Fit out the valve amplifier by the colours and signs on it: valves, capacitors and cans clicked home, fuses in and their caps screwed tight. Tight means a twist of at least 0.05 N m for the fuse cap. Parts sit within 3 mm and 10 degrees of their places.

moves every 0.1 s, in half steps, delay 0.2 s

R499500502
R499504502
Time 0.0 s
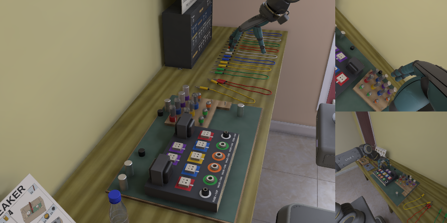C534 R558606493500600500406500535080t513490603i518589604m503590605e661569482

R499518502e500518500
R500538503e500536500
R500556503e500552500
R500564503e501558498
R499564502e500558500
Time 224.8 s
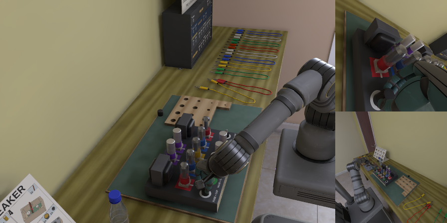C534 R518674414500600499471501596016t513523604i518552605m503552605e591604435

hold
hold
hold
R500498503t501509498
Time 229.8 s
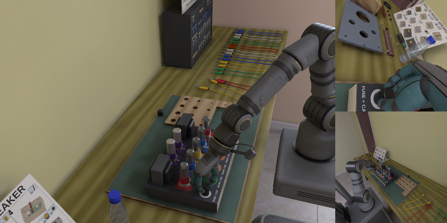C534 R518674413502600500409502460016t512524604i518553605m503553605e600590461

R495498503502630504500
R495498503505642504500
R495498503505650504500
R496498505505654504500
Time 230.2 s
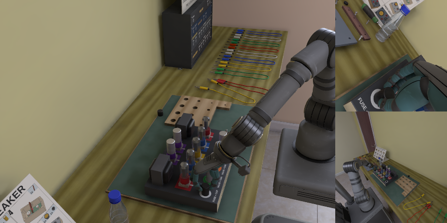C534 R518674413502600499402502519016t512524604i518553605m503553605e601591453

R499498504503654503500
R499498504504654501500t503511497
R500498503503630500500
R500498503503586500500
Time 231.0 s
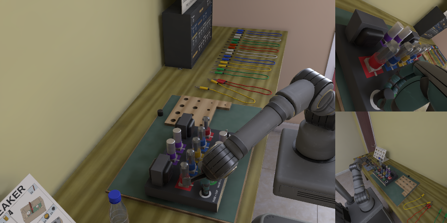C534 R518674414500600499491500600016t513523604i518552605m503552605e586609432

hold
Rt501505499i500497499m500498499
R499496502t500501500i500499500m500499500
Rt500499500i500501500m500501500
R500492500t500498500i500502500m500502500
R500482500t500498500i500502500m500503500
R500472503500492500500t500497500i500503500m500503500
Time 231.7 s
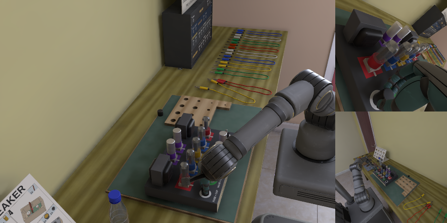C534 R518674414500600500492500600018t512522605i518553605m503553605e585610432

R500474503500454500500i500503500m500503500
R499484502500410500500m500504500
R500492500498374499500i500502500
R501496498500354500500
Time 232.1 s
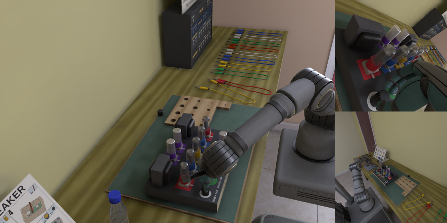C534 R518671414500600500487500599024t512520605i518556605m503556605e587608433

R504498498500348500500t501500500i499501500
R504500498500346500500
R505500497500348500500i500501500
R505500497498350499500i500501500
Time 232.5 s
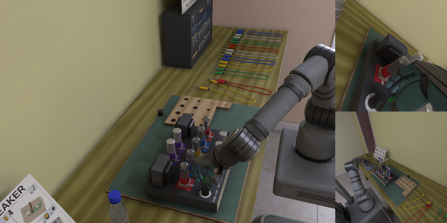C534 R517670414500600500425500566027t512519605i518558605m503559605e597596444

R506498499497364500500
R502496501497382503500
R497496503497396503500e486496551
R496496502497402503500
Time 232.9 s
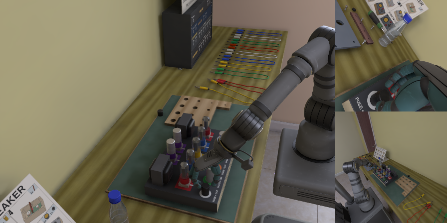C534 R519671413502600501401502483028t513519605i518559605m503559605e603589459

R496496505499402502500
R497494500496400502500
R498494499494388501500
R500494500494372501500
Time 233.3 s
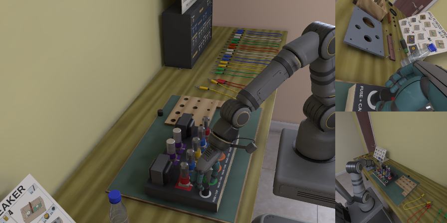C534 R519671413501600502420502440028t513519605i518559605m503559605e600589464

R500494500496356499500
R500496503496348499500
R499506507496374499500
R498520512497420500500t500501500m500499500
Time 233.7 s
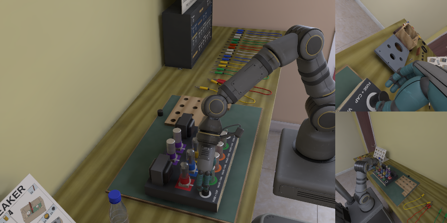C534 R519670413500600501471502404028t513519605i518559605m503559605e589594470

R500526510t500506500i500496500m500495500
R501520506500486500500
R502512501t500505500i500496500m500495500
R501506498t500505500i500496500m500495500
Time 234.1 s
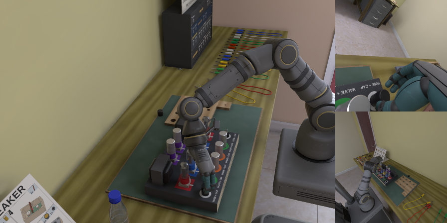C534 R519672414500600500525500403026t513520605i518559605m503558605e576602472

R501504498500530500500t499500500i500496500m500499500
R500504497500574500500i500496500
R500502497500616500500t500503499i500499500m500499499
R498502499500642500500t501509498i500499499m500497499
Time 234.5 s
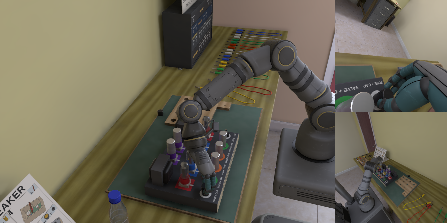C534 R519674414500600500525500403018t513523605i518554605m503553606e576603472

R499502502500642500500t501513497i500497499m500496499
R497502503500628500500t501515496i500495498m500496499
R497500503499614502500m501495499
R497498500497588503500t501512497i499495498m501494498
